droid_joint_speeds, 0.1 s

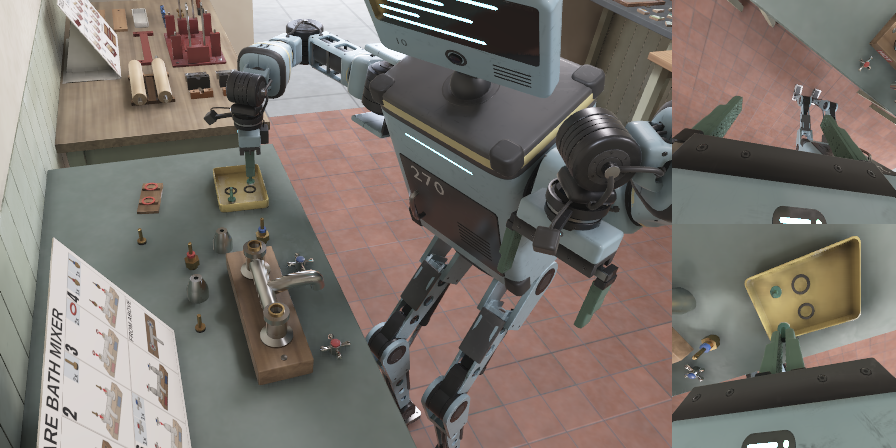R joints 123 98 -99 134 -92 89 -116, 310 -430 92, 0 1 -100, -48 -88 -1, 7. L joints 25 122 28 118 132 -95 39, 338 351 342, 0 0 -100, 0 -100 0, 110. Torso joints 418. Base. Camera 900 587 850, -51 -60 -62, -79 62 5

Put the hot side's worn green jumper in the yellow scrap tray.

[0.21, 0.00, -0.35, -0.03, -0.10, -0.06, -0.02, 0.96, -0.04, -0.01, -0.02, 0.03, -0.02, 0.04, 0.01, 0.00, 0.014, 0.000, 0.000, 0.00]
